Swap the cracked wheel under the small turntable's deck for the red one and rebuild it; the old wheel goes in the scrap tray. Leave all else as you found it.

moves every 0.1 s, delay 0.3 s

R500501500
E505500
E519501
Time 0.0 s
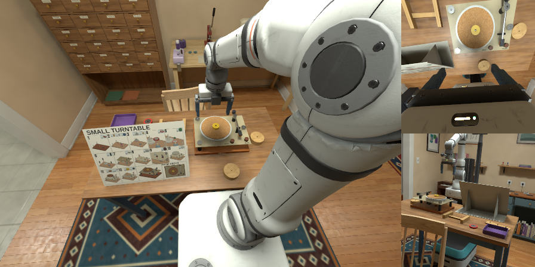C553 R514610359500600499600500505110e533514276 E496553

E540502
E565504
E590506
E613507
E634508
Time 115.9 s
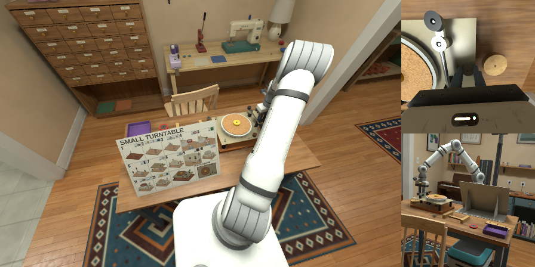C551 R592664403499600500588500548024e562545338 E489551

R500501499500438499500
R500501500500442499500
R500501500500462499500
hold
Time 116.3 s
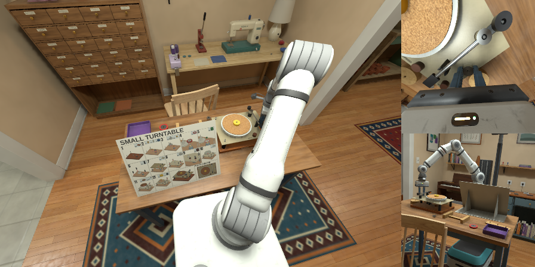C551 R592664403499600500517500598024e562545339 E489551

hold
hold
R500501500500500500511
hold
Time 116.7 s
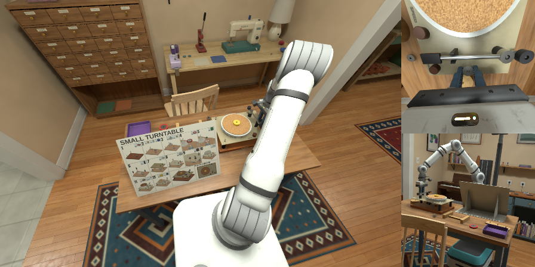C551 R592664403500600500473500596024e562545339 E489551

hold
hold
R500501499500513499500
R500501499500535500500
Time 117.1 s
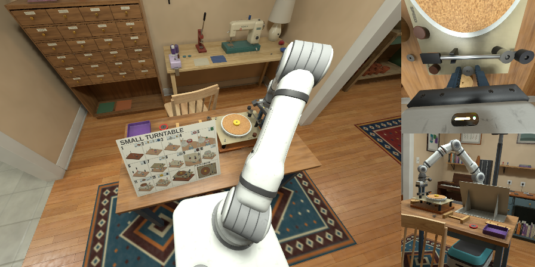C551 R592664403499600500473500596035e562545339 E489551

R500501500500552500500
R500501500500559500500
R500501500500560500500
R500501500501559500500
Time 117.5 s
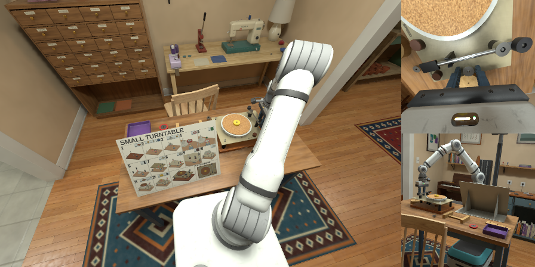C551 R592664402500600500505500600035e562545339 E489551

R500501500500559500500
R500501500500559500500
R500501500500559500500
R500501500500559500500
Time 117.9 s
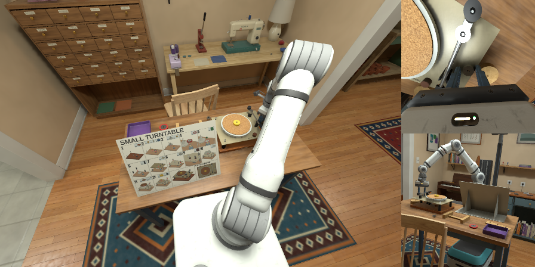C551 R592664403500600500585500553035e562545339 E489551

R500500500500560500500
R500501500500560500500
R500501500501559500500
R500501500501559500500
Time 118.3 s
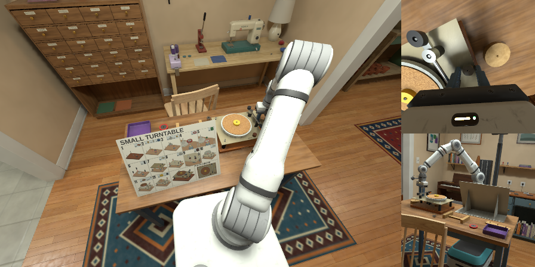C551 R592664403500600499595500470035e562545339 E489551

R500501500500559501500
R500501500500559501500
R500501500500559500500
R500500499500559500500
